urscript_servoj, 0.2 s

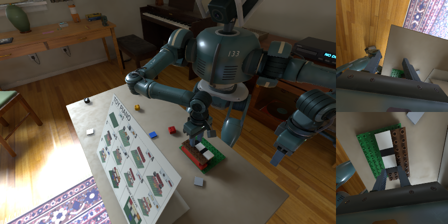R joints 80 10 -85 100 -99 95 22, 382 34 67, 1 0 -100, 92 -40 1, 31. L joints 105 72 -95 118 99 -97 -67, 380 317 161, 0 0 -100, 91 -41 0, 60. Torso joints 248. Base. Camera 817 177 633, -63 -40 -66, -51 86 -4
servoj([1.4010, 0.1766, -1.4828, 1.7397, -1.7317, 1.6585, 0.3905]) # right
rq_move(183) # right
servoj([1.8367, 1.2583, -1.6512, 2.0639, 1.7224, -1.6873, -1.1770]) # left
rq_move(116) # left
set_torso([0.248])
set_base([0.000, 0.000, 0.0000])

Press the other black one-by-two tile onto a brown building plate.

servoj([1.3945, 0.1883, -1.4867, 1.7415, -1.7347, 1.6542, 0.3888]) # right
rq_move(214) # right
servoj([1.8365, 1.2569, -1.6513, 2.0621, 1.7227, -1.6876, -1.1775]) # left
set_base([0.000, 0.000, -0.0002])
